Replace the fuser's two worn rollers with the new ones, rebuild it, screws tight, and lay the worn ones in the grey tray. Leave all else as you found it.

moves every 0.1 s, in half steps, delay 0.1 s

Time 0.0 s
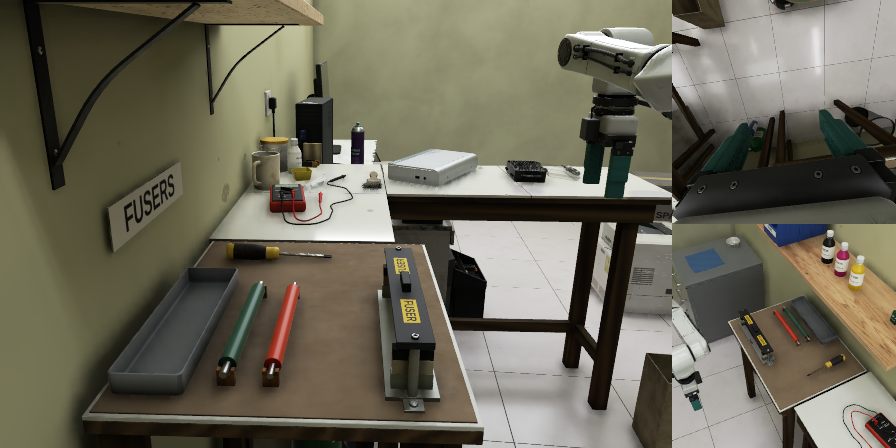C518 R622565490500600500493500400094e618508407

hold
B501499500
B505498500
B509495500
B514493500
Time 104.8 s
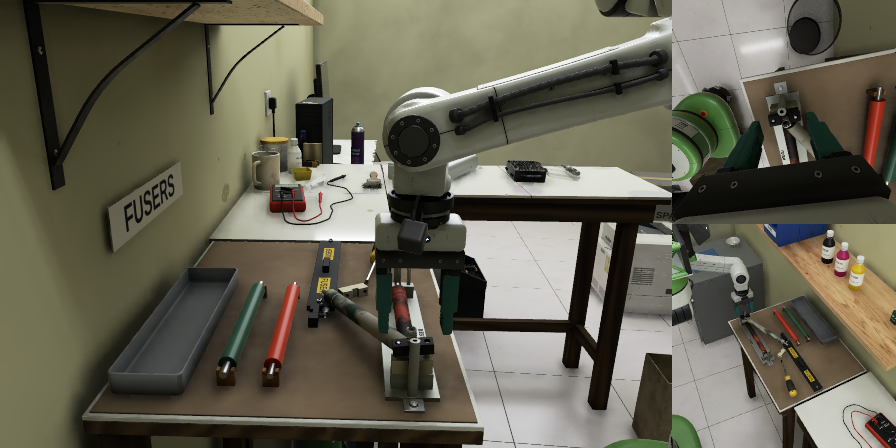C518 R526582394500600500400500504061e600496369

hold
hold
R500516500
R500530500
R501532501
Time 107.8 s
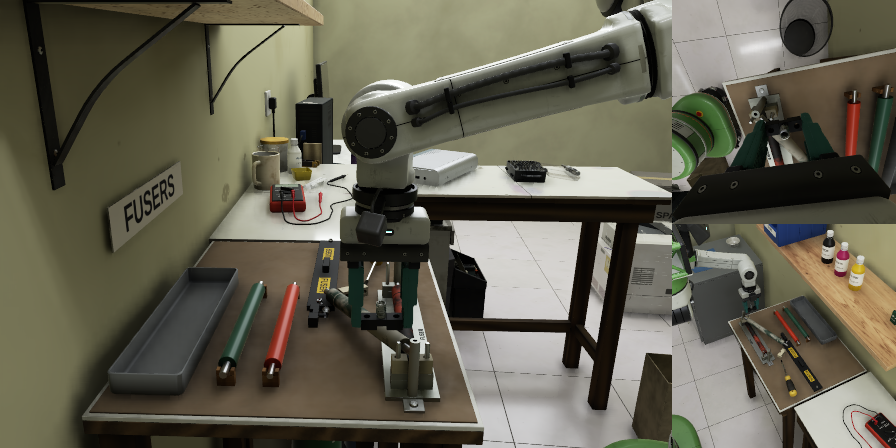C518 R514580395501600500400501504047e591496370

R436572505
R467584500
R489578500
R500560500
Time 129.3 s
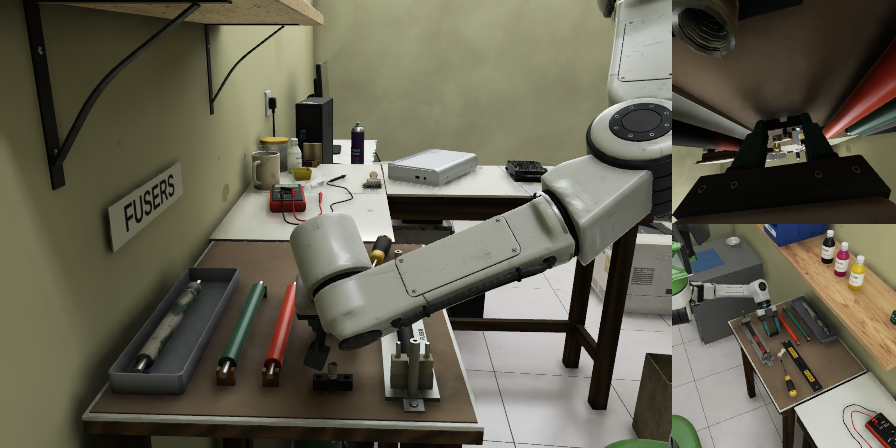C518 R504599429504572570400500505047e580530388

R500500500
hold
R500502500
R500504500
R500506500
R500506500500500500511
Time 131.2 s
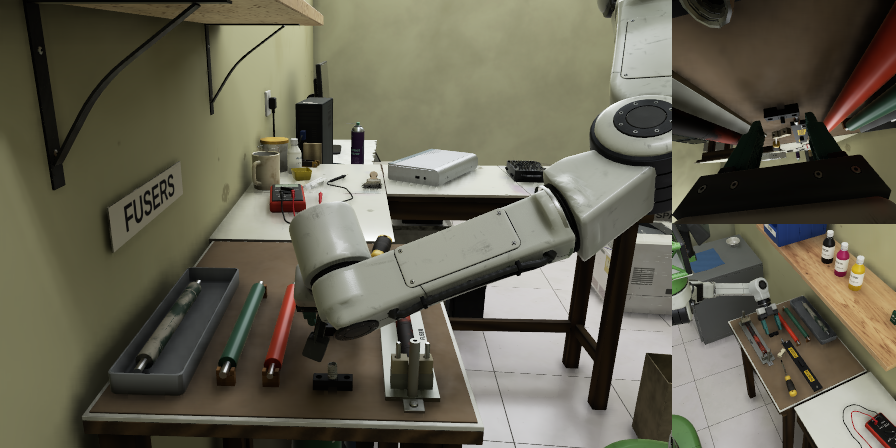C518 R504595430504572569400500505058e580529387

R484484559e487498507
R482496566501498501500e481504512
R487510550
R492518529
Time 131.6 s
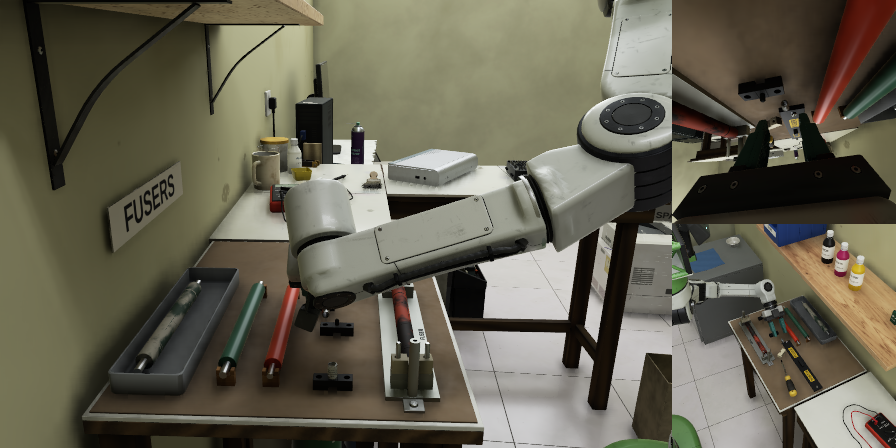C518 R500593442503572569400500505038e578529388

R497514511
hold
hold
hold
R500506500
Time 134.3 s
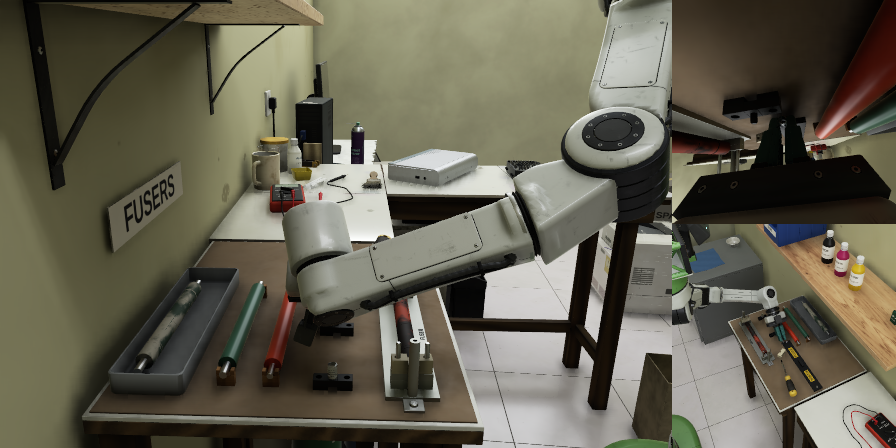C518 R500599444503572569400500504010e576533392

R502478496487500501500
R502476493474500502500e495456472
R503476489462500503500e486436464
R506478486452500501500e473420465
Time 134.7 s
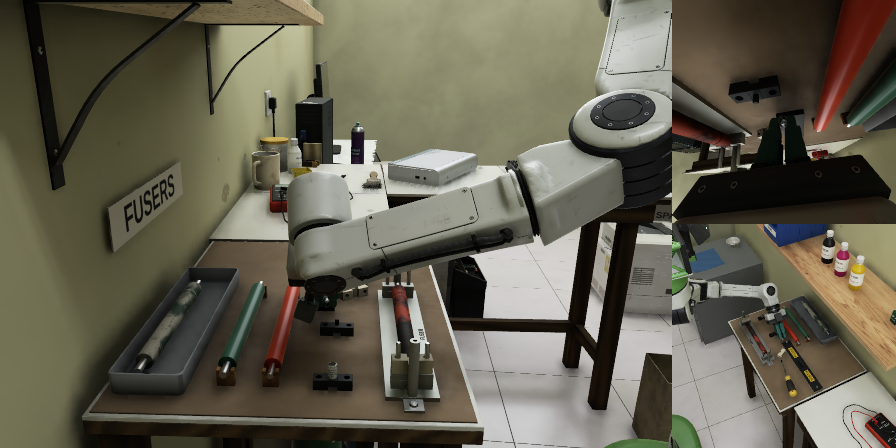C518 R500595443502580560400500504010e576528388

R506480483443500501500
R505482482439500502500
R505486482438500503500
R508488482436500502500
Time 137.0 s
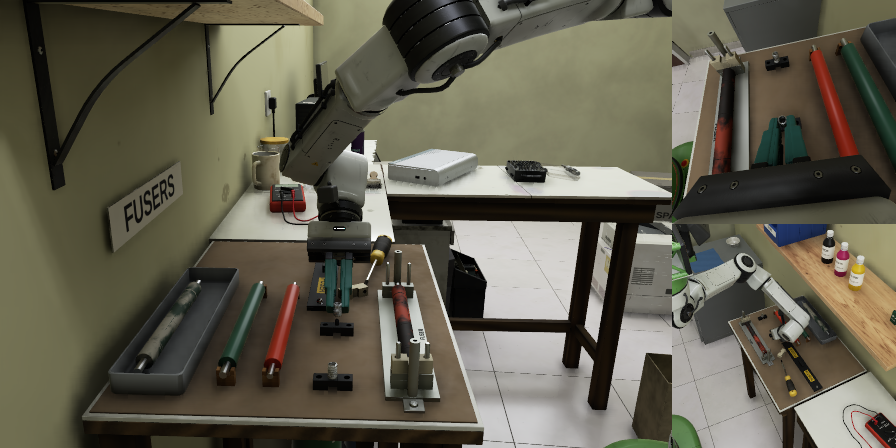C518 R504594431497570428400500504010e531499415

R500504497
hold
R500504500
R500506500
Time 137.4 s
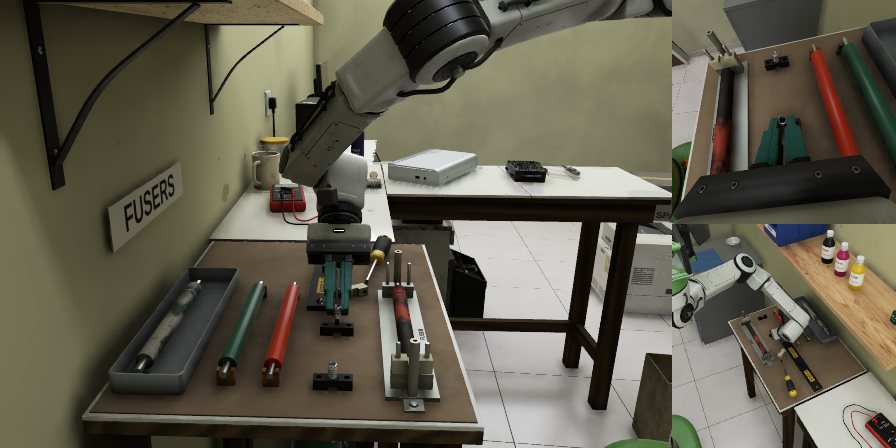C518 R504595430497570428400500504010e531499415

R500506500
R500504500
R500504500
R500506500e497498506
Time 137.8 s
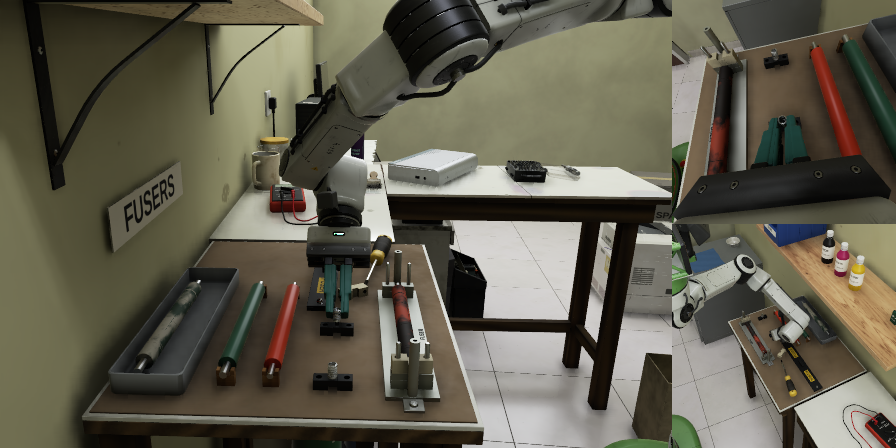C518 R504596430497570428400500504010e531500416

hold
R500504500500500500512
hold
hold
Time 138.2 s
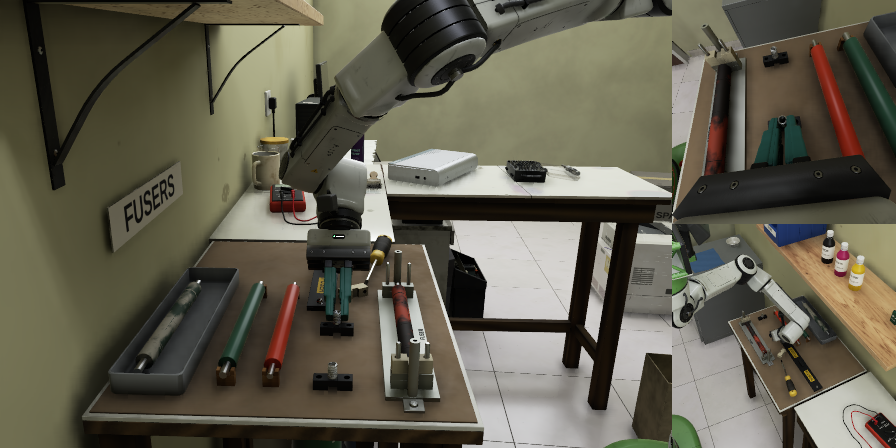C518 R504597430497570428400500504010e531500416

hold
hold
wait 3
R500492500
R500482500
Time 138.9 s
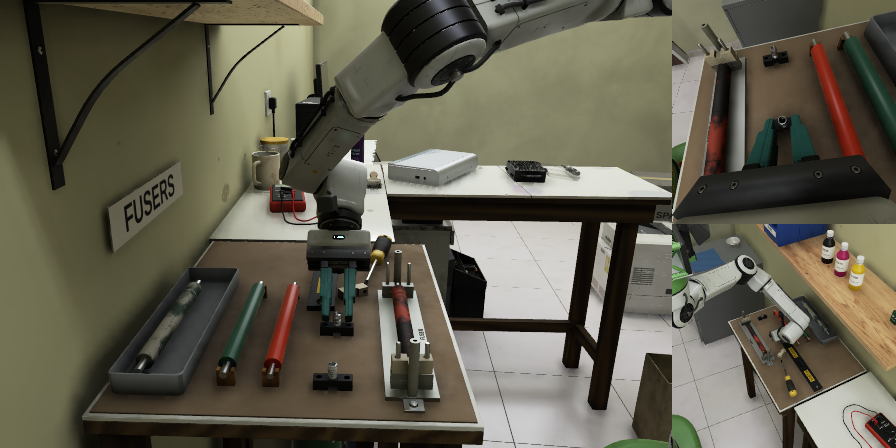C518 R504597430497570428400500504022e531501416

R500470500
R501462501500502500506
R504456510509512495500
R503458521516524488500
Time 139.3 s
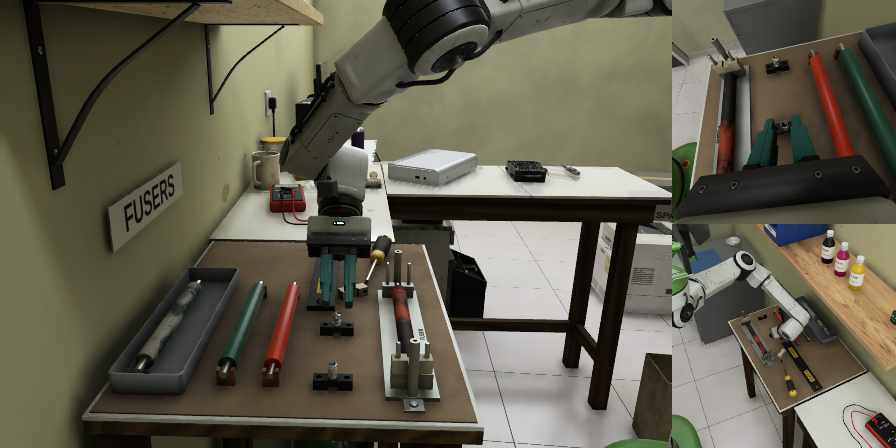C518 R504591430496570429400500506022e531497415

R504472534525536483500
R507490546531544480500
R509500551535548479500e520472465
R511504553536550477500e524482464
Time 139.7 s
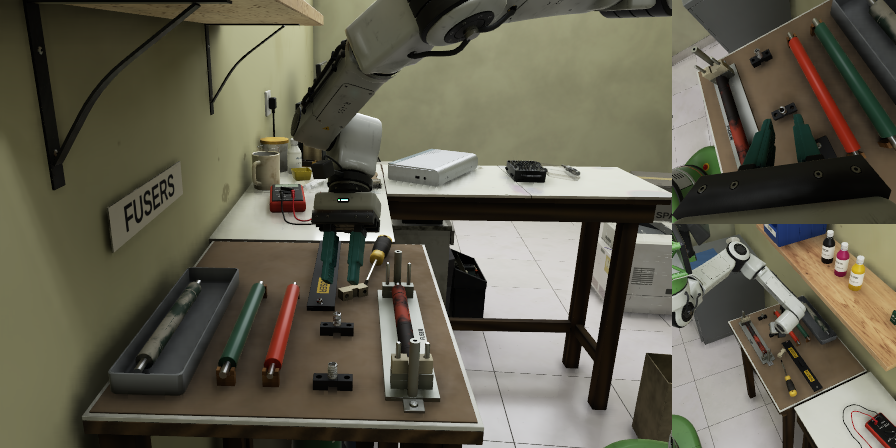C518 R505586438489583446406509533028e534489408

R512504554536550477500e536510456
R514504553536548477500e549536447
R515504554536550477500e549544452
R514504553535550479500e538532465
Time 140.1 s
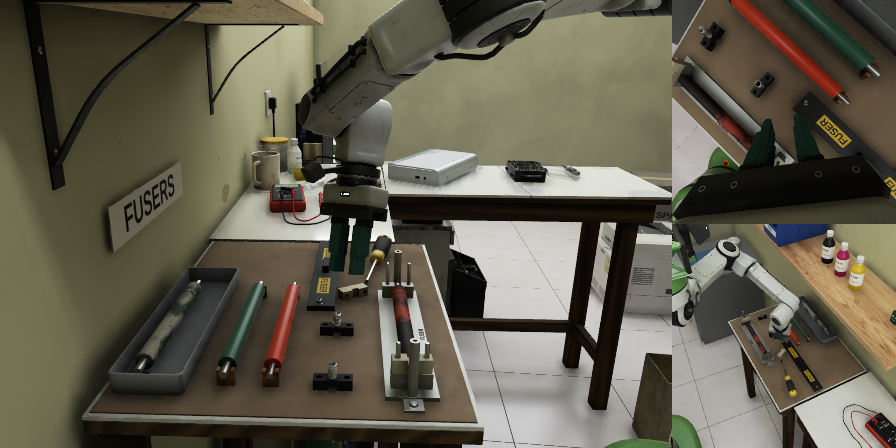C518 R508587449489596473426510566028e540490399

R512508549533544480500
R511512541528538483500
R510522529519528488500
R506526516510516493500
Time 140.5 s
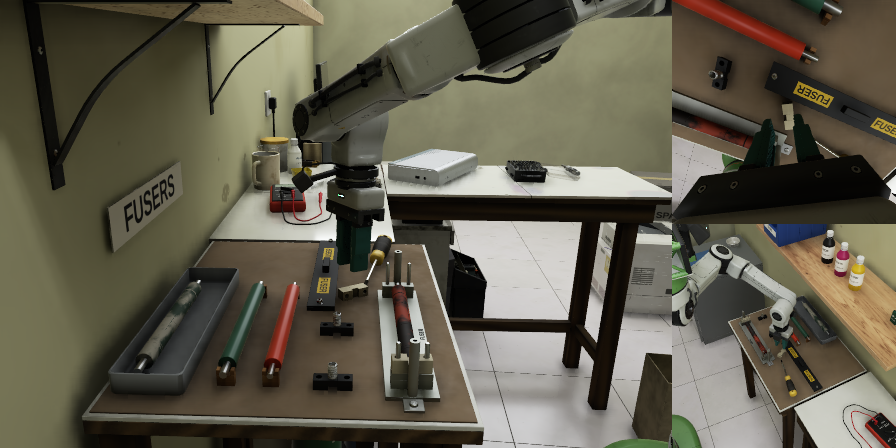C518 R510589459498600496451502587028e546496394

R504518507506506497500
R501508501501502499500
hold
hold
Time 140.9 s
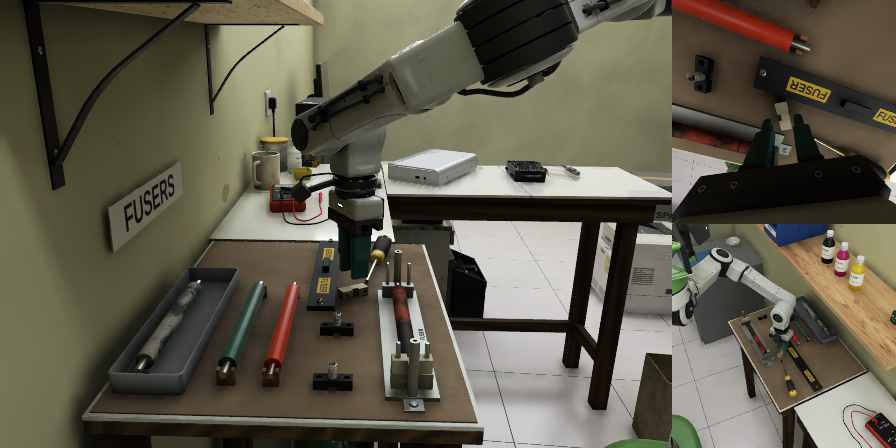C518 R511592460500600500455500589028e547499395

hold
R500518500500498500500
R500536500500496500500
R500540500
R500532500500498500472
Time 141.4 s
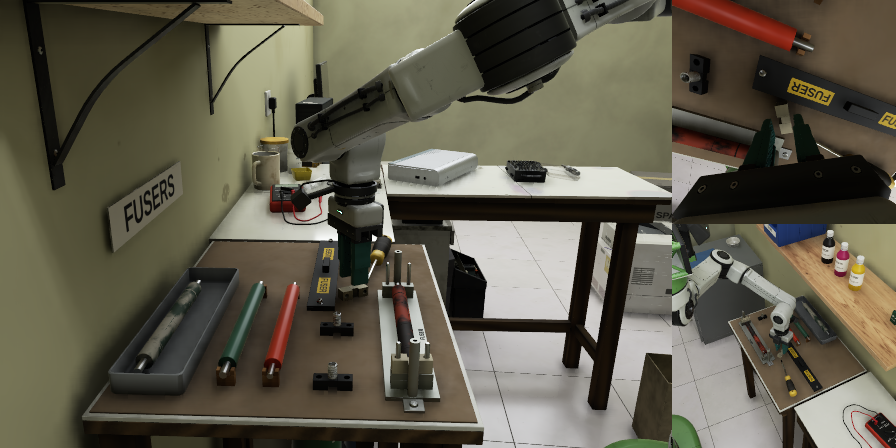C518 R511596460500600500454500589028e547502395

R500520500
hold
R500500500
hold
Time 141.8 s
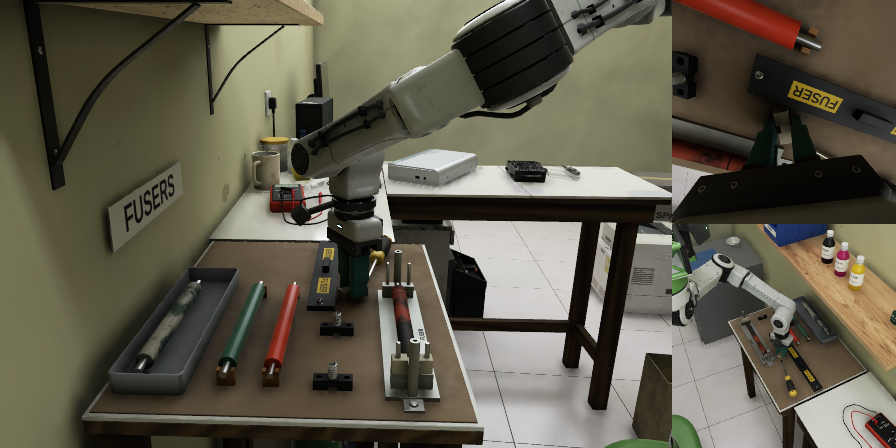C518 R511601460500600500453500588019e547505396

hold
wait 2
R500496500
R500488500
R500478497500502500500
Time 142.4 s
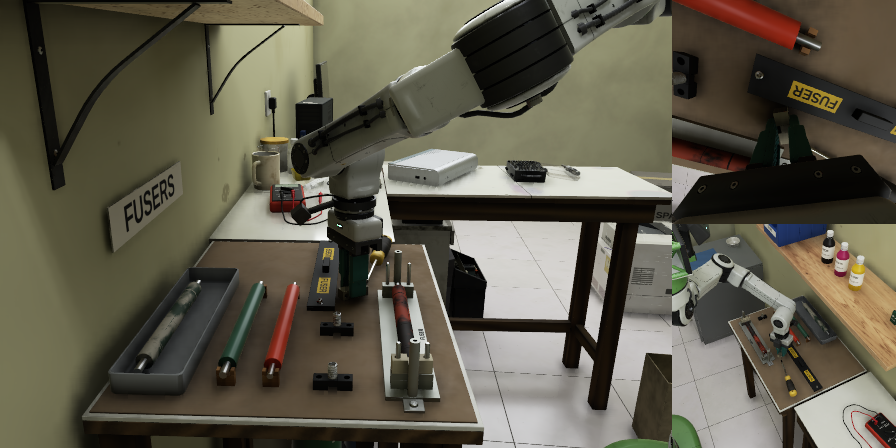C518 R511600460500600500453500588018e547505396

R496470484500514500500
R490468466500528500500e509462478
R481478441500542500500e517464474
R477492426500552500500e524470470
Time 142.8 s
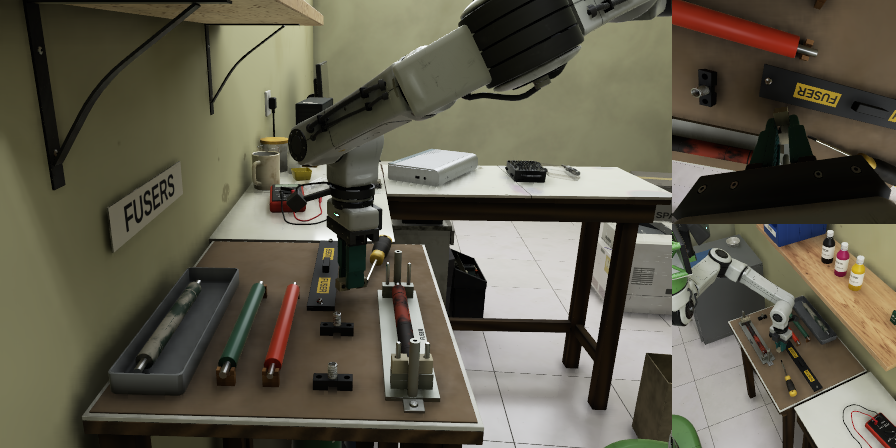C518 R509595455500600500466500594018e548500394

R477504426500554500500
R481510436500546500500
R488518457500530500500
R494526479500516500500
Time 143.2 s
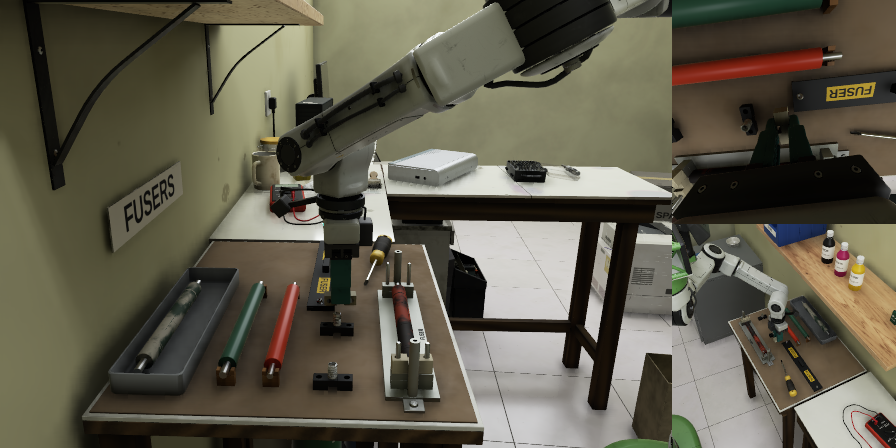C518 R505596441500600500499500600018e553496389

R499520493
hold
hold
hold
R499504501
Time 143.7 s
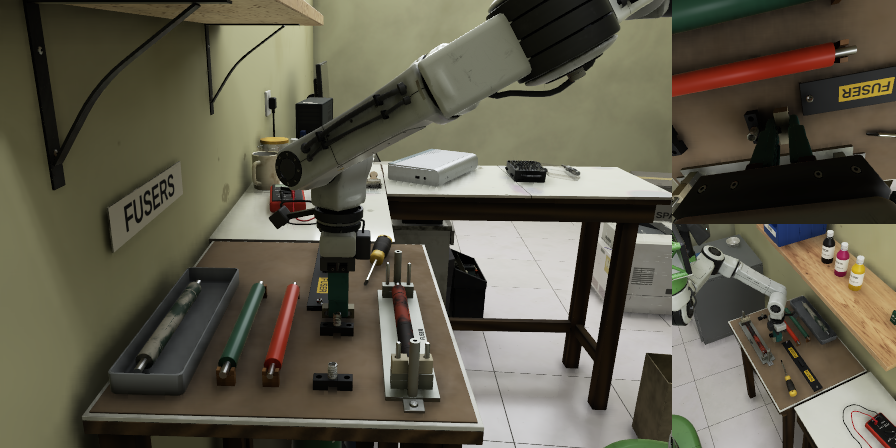C518 R504599439500600500504500600018e554498388

R499508501
R500508500
R500506500500500500510
hold
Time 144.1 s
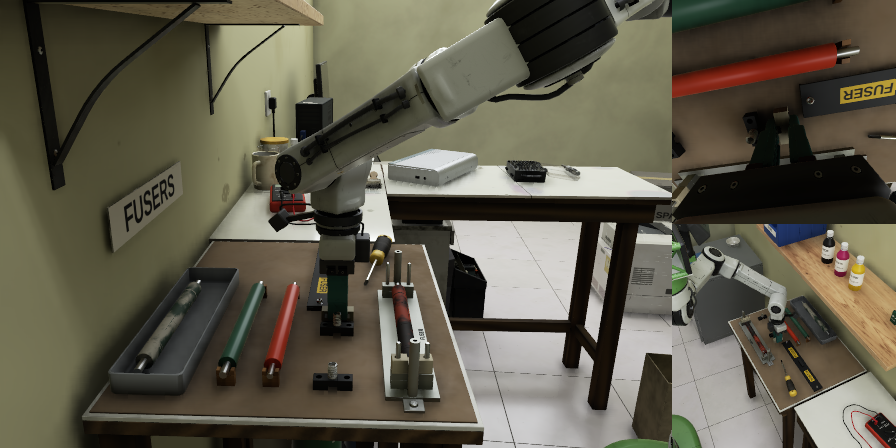C518 R504600439500600500504500600018e554499389

hold
hold
hold
hold
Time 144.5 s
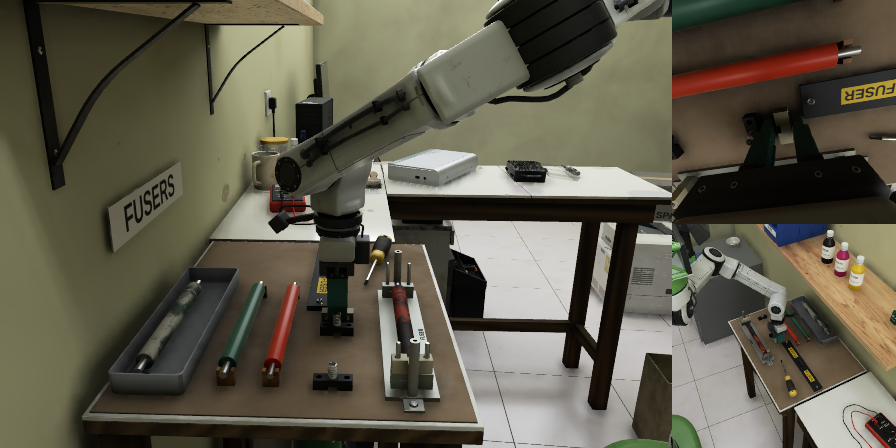C518 R504601439500600500504500600028e554499389

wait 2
R500494500
R500490500
R501482499
R501474499500500500533
R501462501503492497500
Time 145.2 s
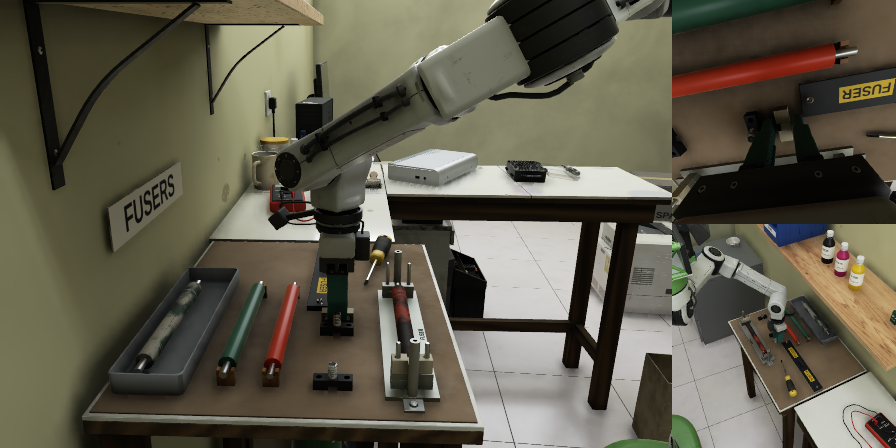C518 R504599439500600500504500600028e554498388

R501458501507480493500e509480489
R503468500512462489500e512490489
R504482499513450485500
R504492499516444482500
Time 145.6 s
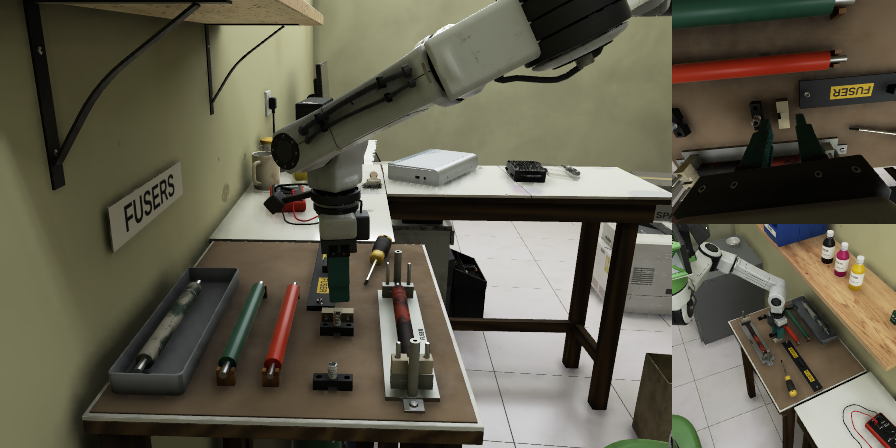C518 R504591439504600505489496599038e555495386

R503496500516442482500
R501496501516442482500
R500498500516442482500e524526491
R501498499516442482500
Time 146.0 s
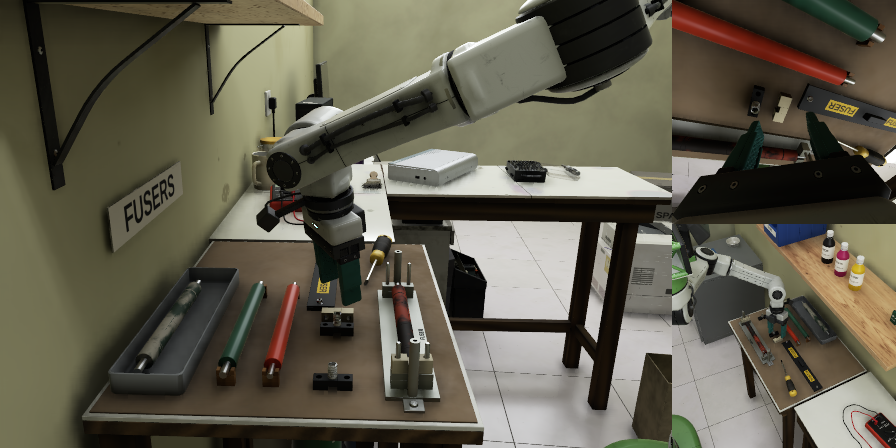C518 R505590439512597519449489586061e560500384

R501498499516442482500
R500498500518442481500e530526491
R497498500518442484500
R497500500518444484500
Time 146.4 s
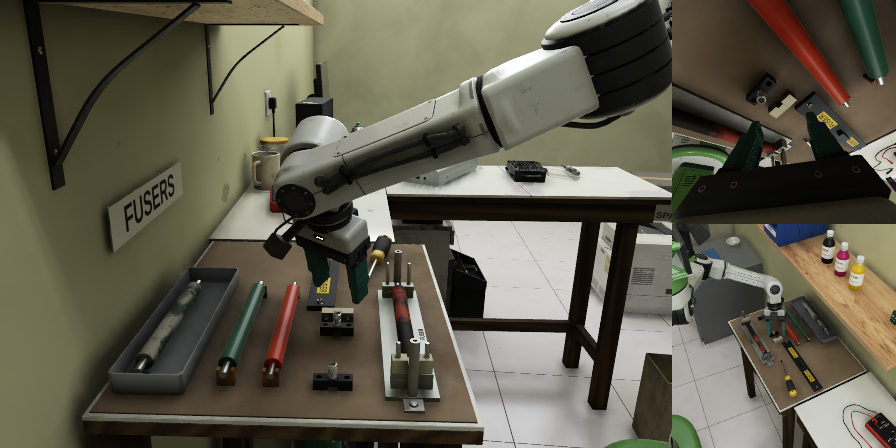C518 R505590439513592537417490555061e566506382

R497502500516444482500
R497504500515450484500e530522494
R499508499510458488500
R500516500506472492500
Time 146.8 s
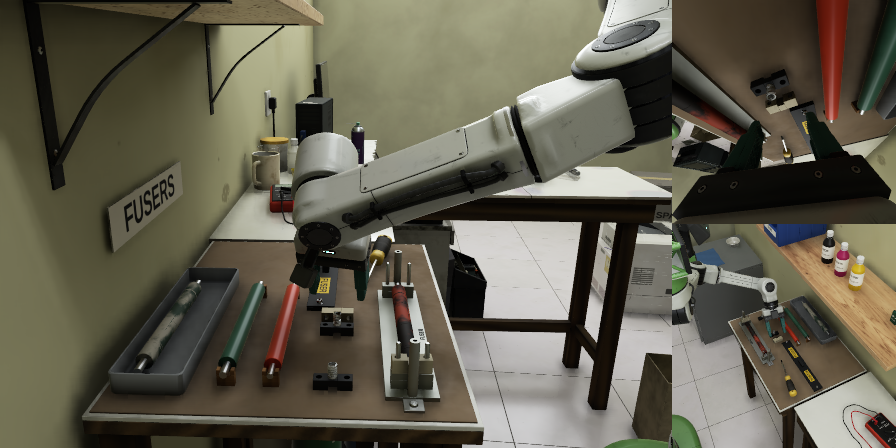C518 R504590439506586551402497518061e573512381

R500522500504486496500
R500516500
R500508500
hold
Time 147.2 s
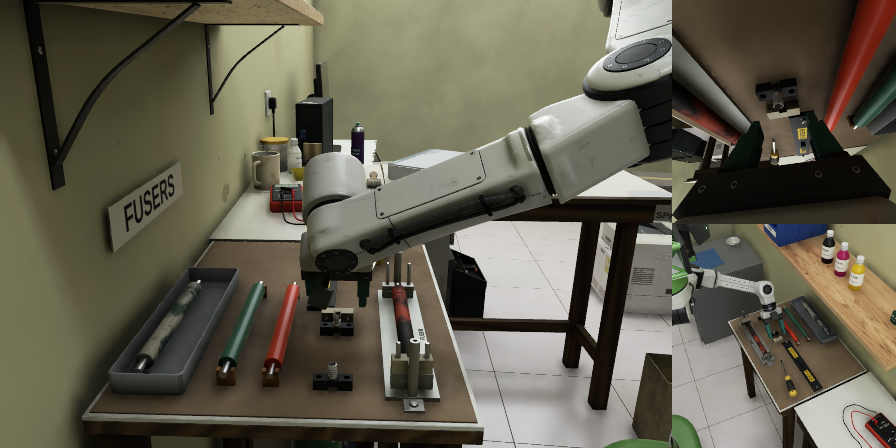C518 R504594439502584555400500504061e576515381

hold
R500498500
hold
hold
R500498500
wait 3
R500512503
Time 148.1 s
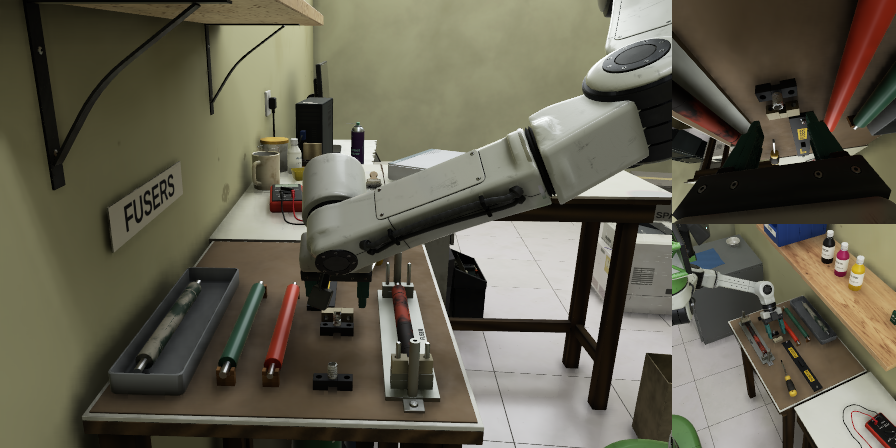C518 R504594439502584554400500504061e576515381

R500526503
R500530503
R500524500500500500460
R500516500500500500460
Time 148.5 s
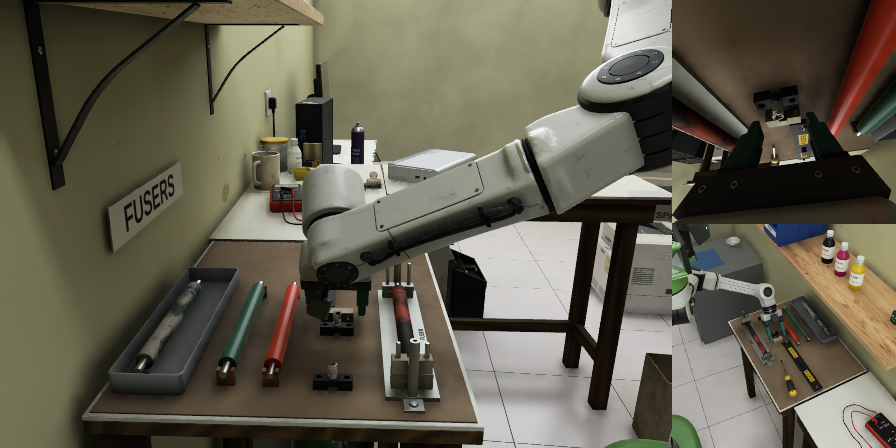C518 R504598439503584555400500504061e575518383

R500508500500500500460
hold
R500500500500500500460
R500500500500500500460
